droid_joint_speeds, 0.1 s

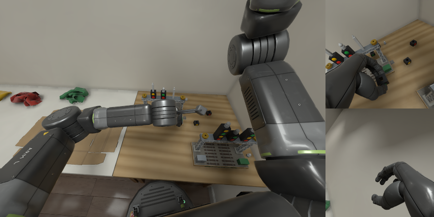R joints 107 13 -20 97 56 -93 29, 435 -33 687, 54 49 -68, 55 41 73, 31, tips 14 23 124, 24 70 125, 6 70 125, -10 40 66, -22 39 59. L joints 76 5 -82 112 39 -87 90, 376 -151 155, -7 -25 -97, -96 27 0, 22, tips 15 -27 124, 23 -64 125, 6 -63 125, -10 -42 56, -22 -41 52. Torso joints 258. Base. Head -11 46. Camera 106 -16 583, 63 -13 -76, -19 -98 1

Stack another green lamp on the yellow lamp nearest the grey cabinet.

[0.00, 0.00, 0.00, 0.01, 0.00, 0.00, 0.01, 0.67, 0.000, 0.000, 0.000, 0.000, 0.000, 0.000, 0.000, 0.000, 0.000, 0.000, 0.000, 0.000, 0.000, 0.000, 0.000, 0.31, 0.14, 0.45, -0.17, 0.49, -0.07, -0.41, 0.93, -0.007, -0.009, -0.002, 0.000, 0.000, 0.000, 0.000, 0.000, 0.000, 0.000, 0.000, 0.000, 0.000, 0.000, 0.000, 0.000, 0.000, 0.000, 0.00, 0.00, 0.00]
